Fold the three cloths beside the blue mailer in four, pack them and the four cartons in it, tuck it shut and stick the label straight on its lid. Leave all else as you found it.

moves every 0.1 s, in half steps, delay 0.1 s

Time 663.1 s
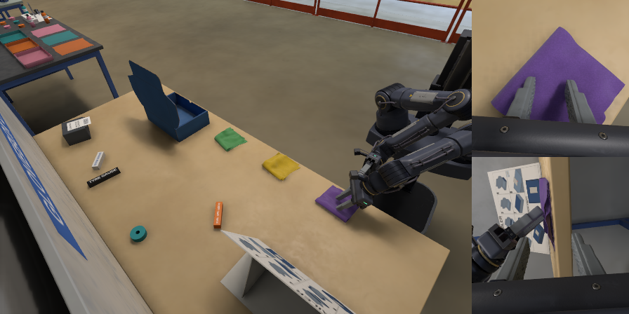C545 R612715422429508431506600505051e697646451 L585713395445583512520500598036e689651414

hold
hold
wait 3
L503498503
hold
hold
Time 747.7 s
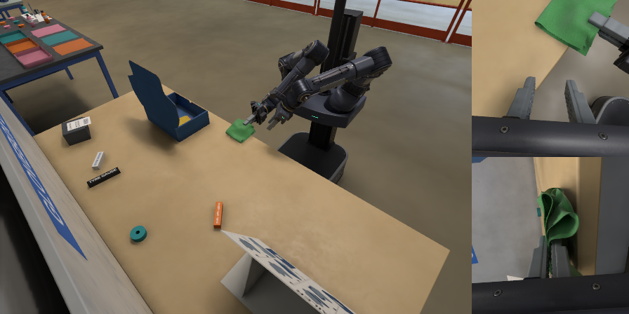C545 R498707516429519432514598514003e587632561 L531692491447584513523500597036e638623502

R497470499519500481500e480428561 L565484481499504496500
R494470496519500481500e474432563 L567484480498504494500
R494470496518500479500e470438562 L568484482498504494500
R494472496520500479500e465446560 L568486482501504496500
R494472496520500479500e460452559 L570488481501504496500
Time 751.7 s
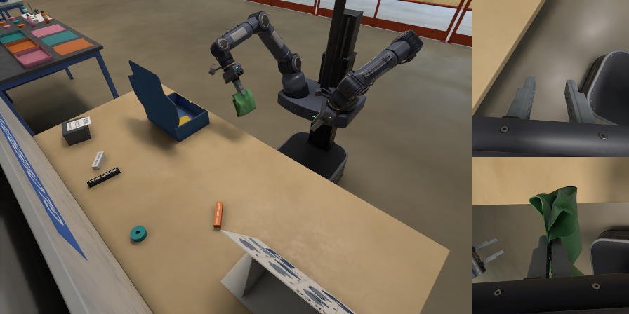C545 R499665515542577452449564558003e521616606 L574686478456588515532500595036e663616513

R503498503500492500500
R503498503500494500500
R503498501498496501500
hold
hold
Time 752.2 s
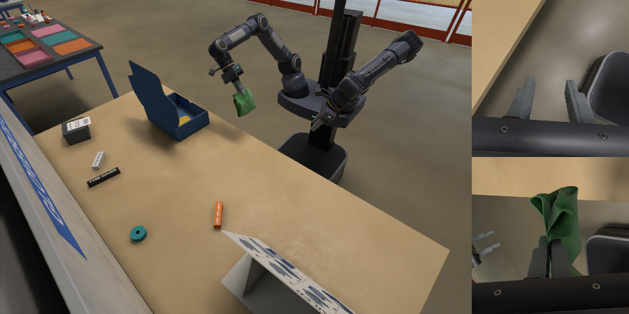C545 R499665516545577455446564554003e521617605 L574686478456588515532500595036e663616513

hold
hold
B502497500
B506489500
B512479500
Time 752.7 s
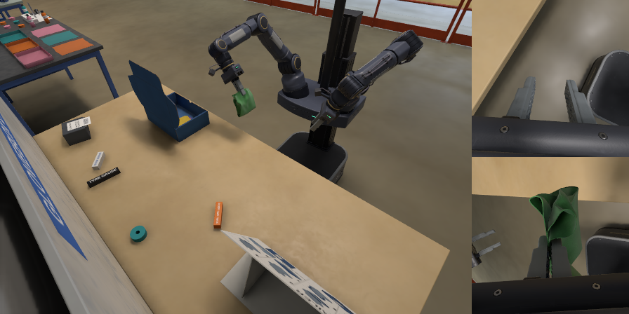C545 R499664516545577454445564554003e520617605 L573686478456588515532500595036e663616513

B517469500
B522460499
B526454499
B529449500
B531445500
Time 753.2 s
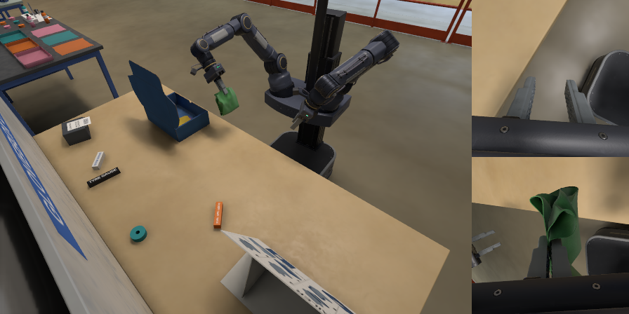C545 R475665520545577454446564554003e500617609 L550686483456588515532500595036e642616517

B533442499
B532444499
B531445499
B528451499
B525455500
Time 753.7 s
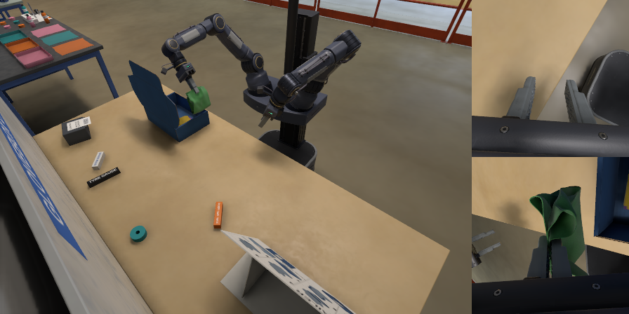C545 R441665527545577454446564555003e466617615 L515686489456588515532500595036e608616523

B520464500
B515472500
B511481500
B505491500
hold
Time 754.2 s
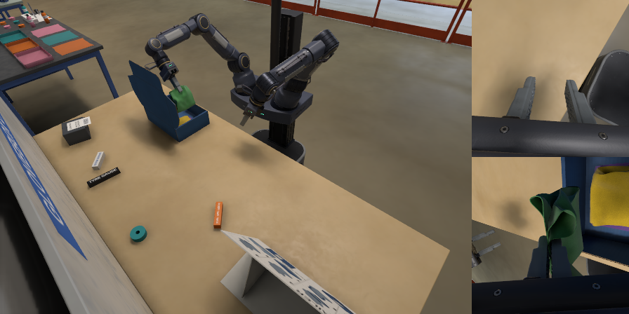C545 R422665530545577454446564554003e444617620 L497686493456589515532500595036e587616527

hold
R501498502
hold
hold
hold
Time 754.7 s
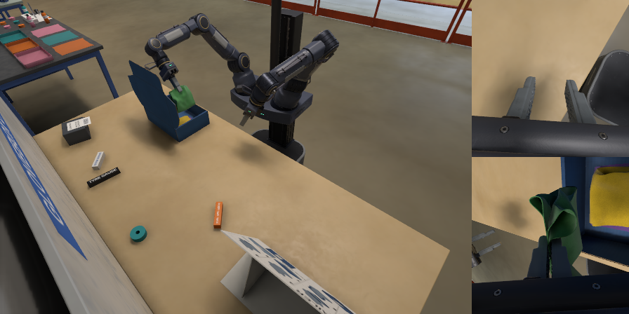C545 R423665530545577454446564555003e444617620 L497686493456588515532500595036e587616527

hold
hold
hold
hold
hold
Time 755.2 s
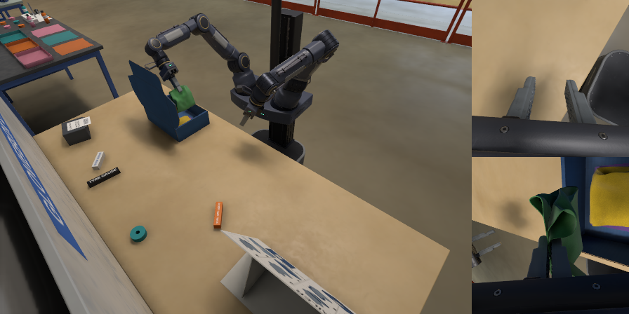C545 R423665530545577454446564555003e444617620 L497686493456588515532500595036e587616527

hold
hold
hold
hold
hold
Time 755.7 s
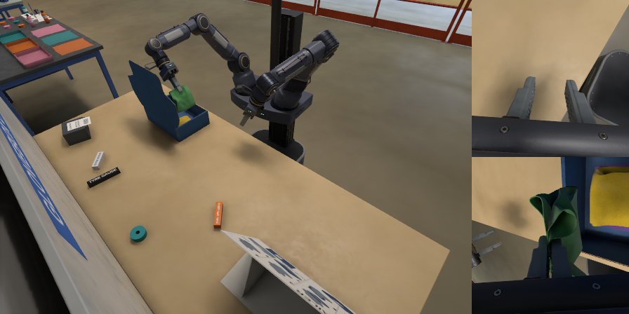C545 R423665530545577454446564555003e444617620 L497686493456588515532500595036e587616527

hold
hold
R503500501
R502502499
R503504497
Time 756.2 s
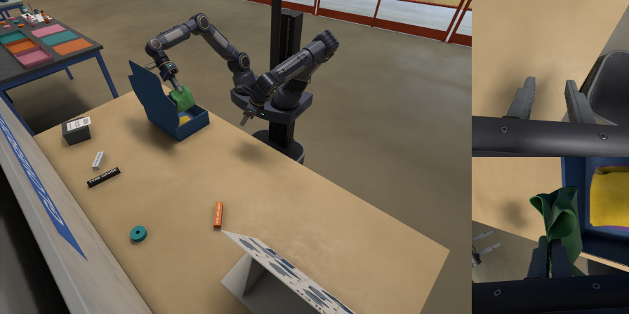C545 R423665530545577454446564555003e444617620 L497686493456588515532500595036e587616527

R504508492
R507512489
R507516489
R507518489
R506522487
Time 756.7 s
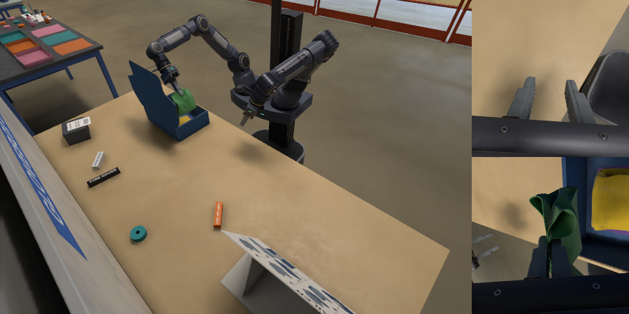C545 R424668527545577454446564555003e444618618 L497686493456588515532500595036e587616527

R506524487
R507526489
R506528492
R504530494
R501530497
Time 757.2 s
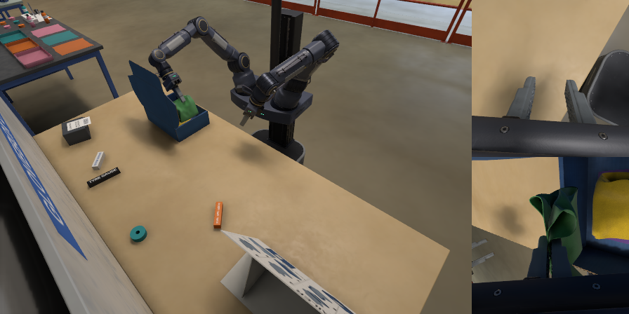C545 R426677524545577454446564554003e443620615 L497686493456588515532500595036e587616527

R500528500
R499530503
R497532505
R496530508
R495528510
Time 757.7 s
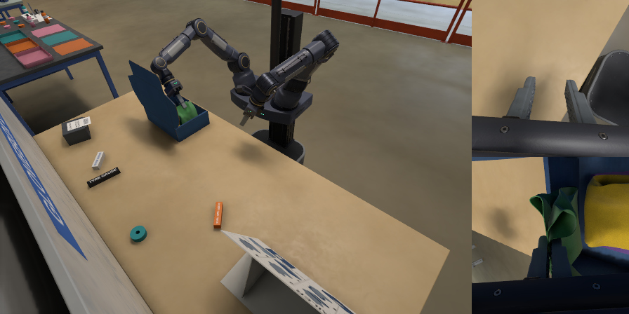C545 R425685524545577454446564554003e441622615 L497686493456588515532500595036e587616527

R491528511
R488524514
R485522518
R482520521
R483520520
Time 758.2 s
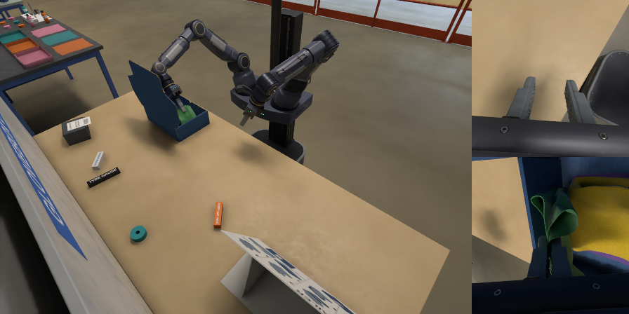C545 R421692528545577454446564554003e438624616 L497686493456588515532500595036e587616527

R483520520
R483520520
R483520518
R483520518
R483520518
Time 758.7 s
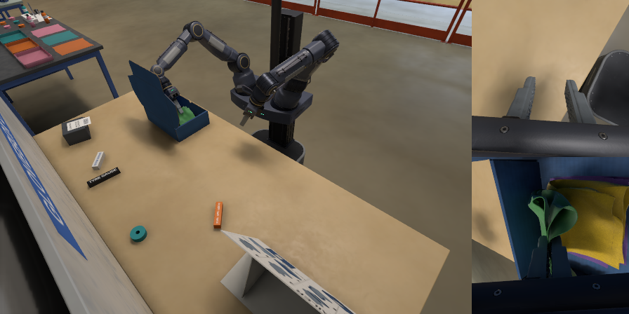C545 R417698532545577454446564554003e436625617 L497686493456588515532500595036e587616527

R483520520
R485522520
R487522517503500501500
R487520513
R492518509
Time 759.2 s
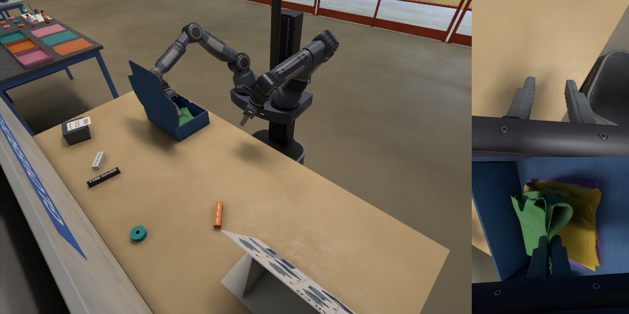C545 R412705537544578455446563555003e433628618 L497686493456588515532500595036e587616527

R497518505
R501514502
R501510502
R501506502
R501504502
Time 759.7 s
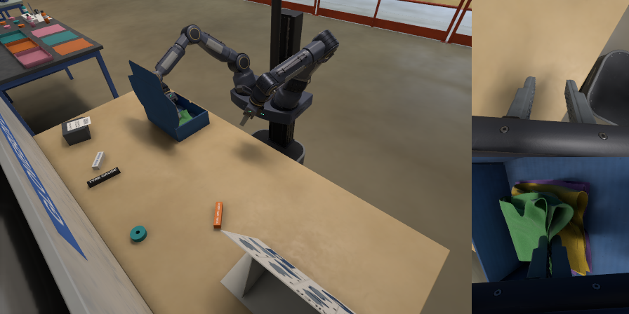C545 R412708538544578455446563555003e432629618 L497686493456588515532500595036e587616527

hold
hold
hold
R501498502501498502510
R501496502503498503515
R501494502504500505500
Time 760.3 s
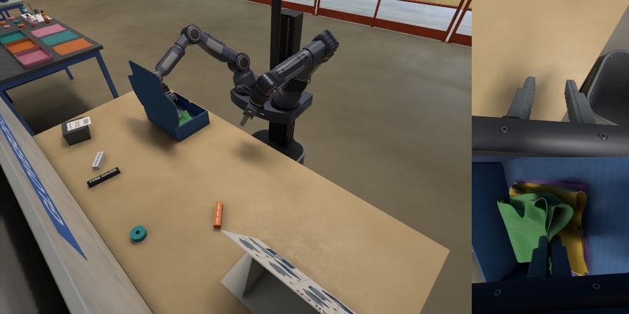C545 R411709538544579456444562556005e432629618 L497686493456588515532500595036e587616527

R501494502504500505515
R501496502
R499498503503500503500
R499498504503500503500
R499498504503500503500
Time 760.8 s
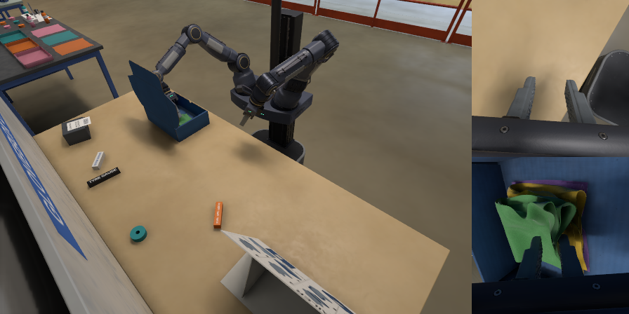C545 R411708538541581459443558557020e433628617 L497686493456588515532500595036e587616527

R499500504503500503500
R499498503503500503500
R497498505504500505500
R496498508504500507500
R492500509507500508500
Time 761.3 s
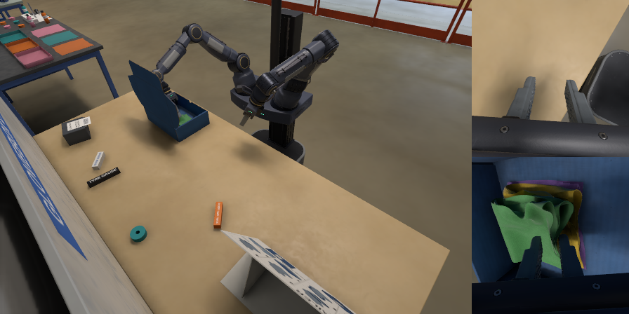C545 R410708539538584462440554559020e435627616 L497686493456588515532500595036e587616527

R489500512509500510500
R489500512512500511500
R490500514513500513500
R488500514513500513500
R488498514510500511500
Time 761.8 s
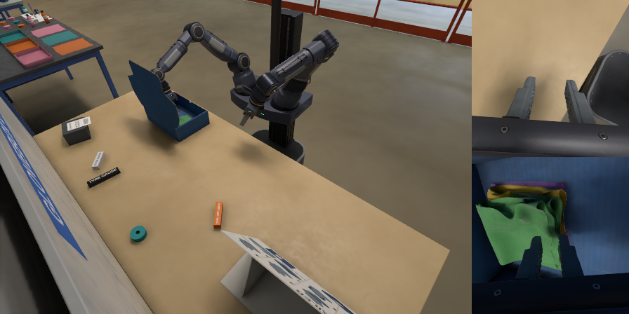C545 R407709542530591470436542564020e437625615 L497686493456588515532500595036e587616527

R488498514512500511500
R490496514513500513503
R489486512513500513500
R493474511510500511505
R494464508510500511500
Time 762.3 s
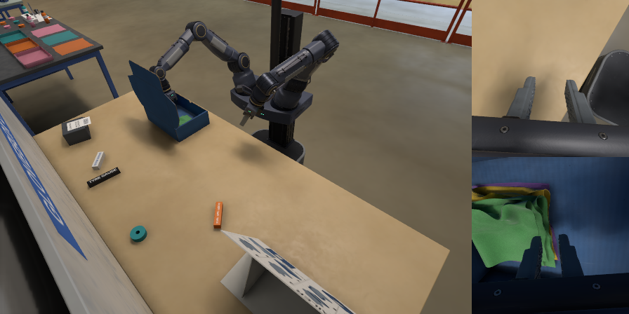C545 R404707545519596481432527568020e441623612 L497686493456588515532500595036e587616527

R498458507509500510506
R502458506507500508500
R504460505506500506500
R507460502506500504500
R509464503503500503503
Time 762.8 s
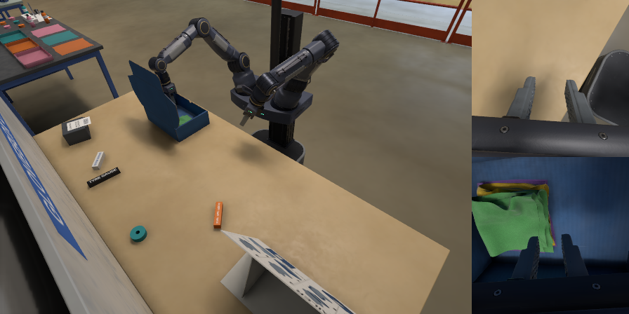C545 R404695546512599488430517570027e446619612 L497686493456588515532500595036e587616527

R513468502503500503500
R511474503503500503500
R507482502
R504490501
R503494501
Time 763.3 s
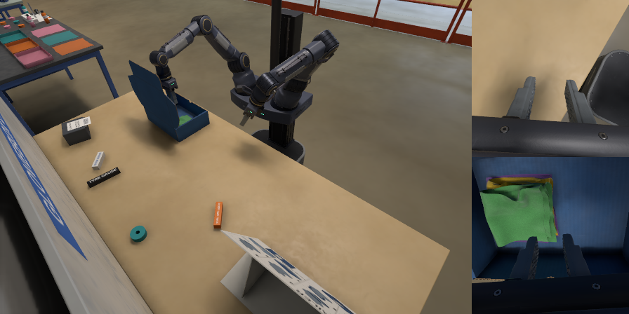C545 R406689546510599490430514570030e449617613 L497686493456588515532500595036e587616527

hold
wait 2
R499498504500502500500
R497496509503504501503
R490494516503510501500
R484490522503514501500
